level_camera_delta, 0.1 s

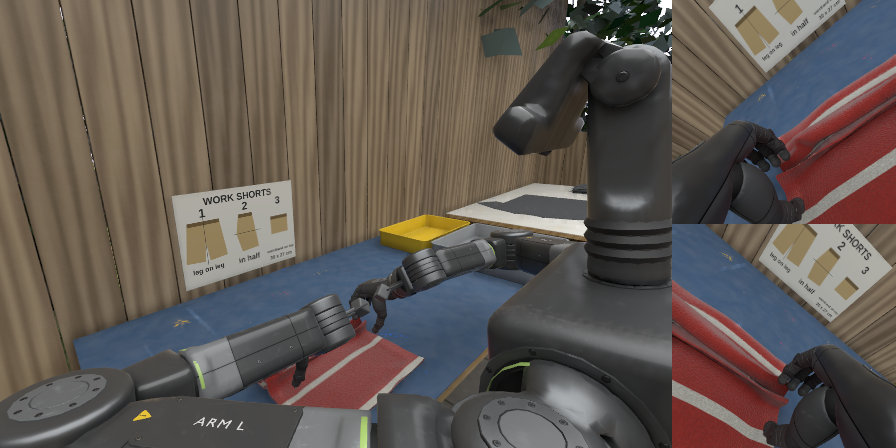R 61 437 714, -14 98 15, -67 -21 72, 46, tips 15 17 124, 21 77 125, 4 78 125, -13 77 122, -27 80 109. L -107 439 549, -14 98 15, 66 21 -72, 46, tips 15 -16 124, 21 -77 125, 4 -77 125, -13 -78 121, -28 -80 109. Base. Camera 491, -1 26 97, 100 3 0

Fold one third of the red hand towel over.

R497516503501500502499t500500500i500500500m500500500r500500500l500500500 L497515503501500501499t500500500i500500500r500500500l500500500 B500500500
